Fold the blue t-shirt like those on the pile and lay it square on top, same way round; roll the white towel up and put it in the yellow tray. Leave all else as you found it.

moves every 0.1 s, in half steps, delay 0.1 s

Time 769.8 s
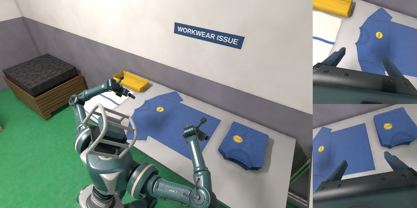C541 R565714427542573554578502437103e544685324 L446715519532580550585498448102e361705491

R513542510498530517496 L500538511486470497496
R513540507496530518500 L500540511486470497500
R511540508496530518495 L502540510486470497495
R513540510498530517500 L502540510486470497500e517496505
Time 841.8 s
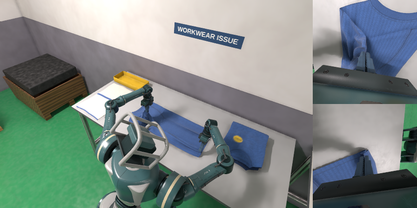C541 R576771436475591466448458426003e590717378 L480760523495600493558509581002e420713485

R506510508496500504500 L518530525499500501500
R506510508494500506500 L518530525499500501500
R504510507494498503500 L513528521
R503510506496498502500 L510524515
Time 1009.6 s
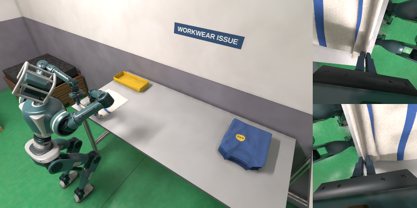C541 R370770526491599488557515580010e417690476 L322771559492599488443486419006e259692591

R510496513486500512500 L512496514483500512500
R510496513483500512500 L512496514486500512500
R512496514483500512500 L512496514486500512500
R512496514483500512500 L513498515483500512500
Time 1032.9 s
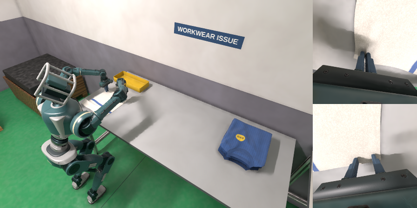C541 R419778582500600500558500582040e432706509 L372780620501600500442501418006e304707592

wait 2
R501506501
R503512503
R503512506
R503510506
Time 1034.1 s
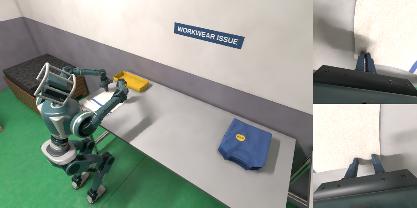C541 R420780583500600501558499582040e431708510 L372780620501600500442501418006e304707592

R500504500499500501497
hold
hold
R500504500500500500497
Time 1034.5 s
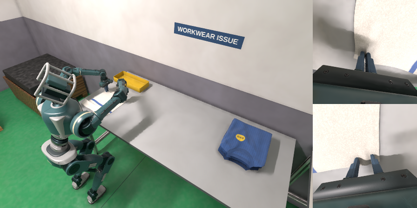C541 R420780583500600501558500582034e431708510 L372780620501600500442501418006e304707592

hold
R499504499499500499497
hold
R500504500499500501500
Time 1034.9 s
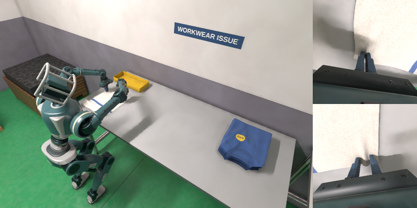C541 R420780583501600501558499582028e431708510 L372780620501600500442501418006e304707592

R500504500499500501497
hold
R499504499500500500497
hold
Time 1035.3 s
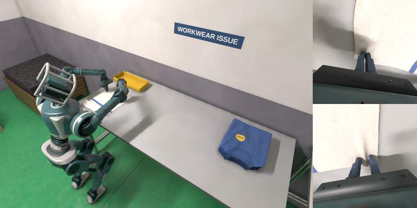C541 R420780583500600500558500582025e431708510 L372780620501600500442501418006e304707592

hold
hold
R500504500499500501497
hold
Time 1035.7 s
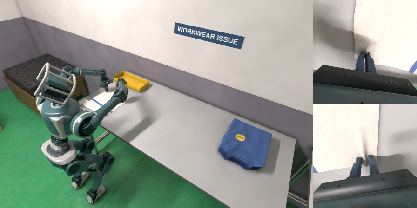C541 R420780583500600501558499582019e431708510 L372780620501600500442501418006e304707592

R500504500500500500497
hold
hold
R500504500497500500500
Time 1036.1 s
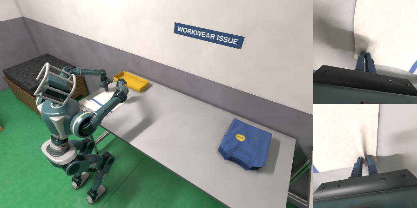C541 R420780583500600501558499582016e432708510 L372780620501600500442501418006e304707592

R500504500497500500497
hold
R499504499500500500497
hold
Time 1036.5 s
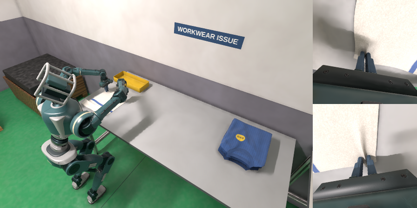C541 R420780583500600500558500582011e431708510 L372780620501600500442501418006e304707592

hold
hold
R500504500499500501497
R500504500499500501507
hold
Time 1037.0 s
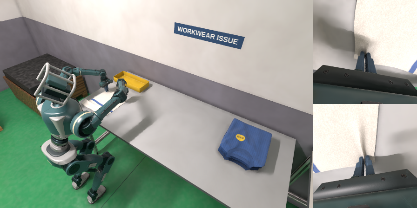C541 R420780583500600500558500582006e431708510 L372780620501600500442501418006e304707592

R500504500500500500497
hold
R501504499500500500503
R501504499500500500497
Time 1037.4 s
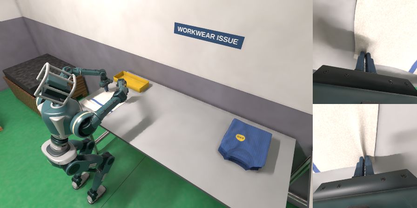C541 R420780583500600500558500582005e431708510 L372780620501600500442501418006e304707592

R500504500500500500497
hold
hold
hold
hold
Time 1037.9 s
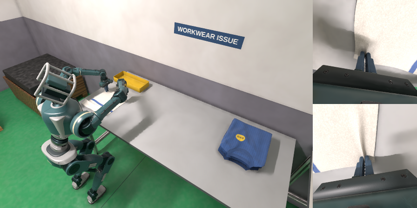C541 R420780583500600501558499582004e431708510 L372780620501600500442501418006e304707592

R500504500499500499507
hold
hold
R500480497504500498500 L497482497504500498500
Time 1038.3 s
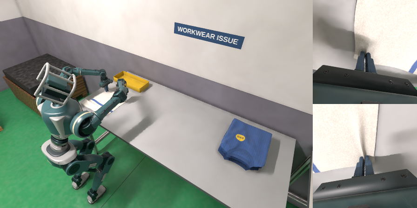C541 R420780583501600500558499582005e431708510 L372780620501600500442501418006e304707592

R498456496507500496500e507460481 L496458493507500496500
R497442497508500494500 L496442490510500493495
R498444496510500493500 L496444490510500493500
R500446494510500493500 L497448492508500494500e473464491
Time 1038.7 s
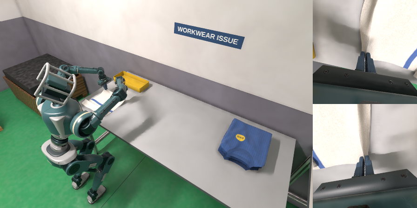C541 R419771582504600506558493581005e432702508 L371771618504600506442507419004e299703591

R498448493508500494500 L497448489508500494500
R500448492508500494500 L497448489510500493500
R500450492510500493500e501460476 L498448490510500493500
R500450492510500493500 L500448489510500493500
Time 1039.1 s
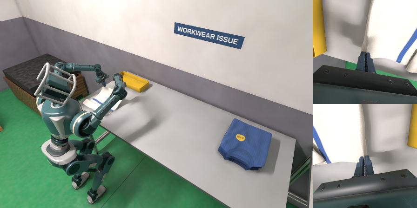C541 R419758581510599514557483580005e434692501 L370759615510599514443517420004e292694589

R498450493510500493500 L498448490510500493500
R500450494508500494500 L498450490510500493500
R501452493508500494500 L498454490508500494500e484474488
R501470496 L498472493506500497500
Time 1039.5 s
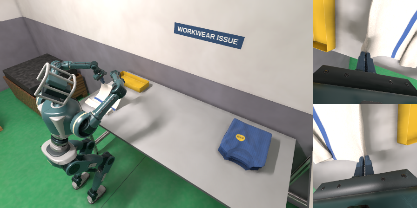C541 R419747579514597520556475579005e434685496 L370748613515597520444525421004e288689587

R500490497501500499500 L500490497
hold
hold
hold
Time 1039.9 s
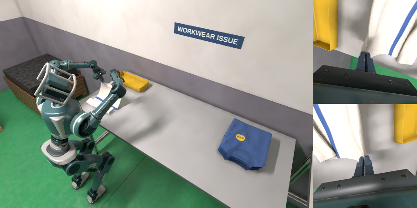C541 R419745579515597521556474579005e434685495 L370746613515597521444526421004e288688586

hold
hold
hold
R500502500501500499500
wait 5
R501474499504500498500 L503474497506500497500
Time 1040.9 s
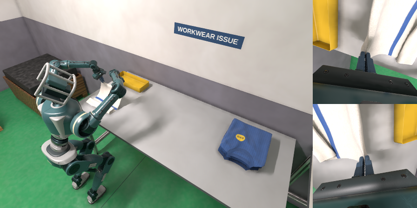C541 R419746579515597521556474579005e434685495 L370746613515597521444526421004e288688586

R504448496508500494500 L503450494510500493500
R506438494510500493500e492468476 L503438491510500493500
R504442496510500493500e491468478 L503440494510500493500
R504442496510500493500e494472478 L506440494510500493500
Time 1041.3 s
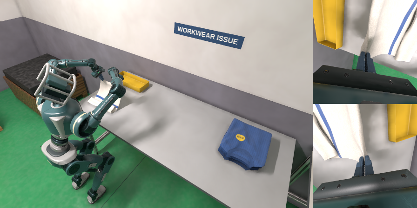C541 R420735578519594527555467577005e433679491 L370736612519594527445533423004e285684584

R504440496510500493500e494474478 L504440493510500493500
R506440494510500493500 L503440491510500493500
R506442494510500493500 L504442493511500494500
R504442496510500493500 L504442493511500494500e494476483
